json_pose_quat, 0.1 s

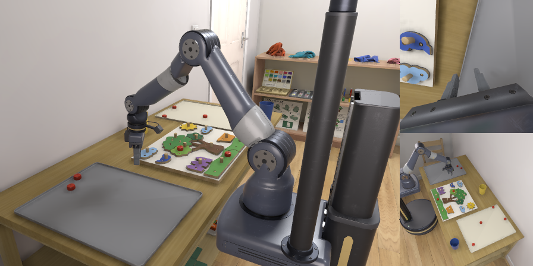R 575 -50 906, 6 3 -100, -50 87 0, 38. Base. Camera -74 774 1449, 39 -83 -39, -90 -43 1
{"arm": {"position": [0.575, -0.050, 0.906], "rotation": [0.033, -0.256, 0.966, 0.009], "gripper": 0.038}, "base": [0.000, 0.000, 0.000]}

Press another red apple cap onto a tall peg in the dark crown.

{"arm": {"position": [0.619, -0.005, 0.906], "rotation": [0.041, -0.222, 0.974, 0.012]}}
